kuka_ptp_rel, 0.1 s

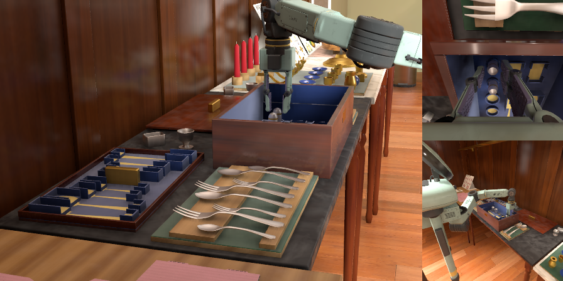R joints -57 102 81 102 76 96 39, 715 43 844, 0 0 -100, -100 -7 0, 33. Torso joints 543. Base. Camera 279 1524 1197, 37 -88 -28, -92 -38 -2

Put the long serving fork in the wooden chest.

PTP_REL {A1 0.35, A2 1.94, A3 -1.83, A4 -1.55, A5 -2.06, A6 1.72, A7 -0.92}
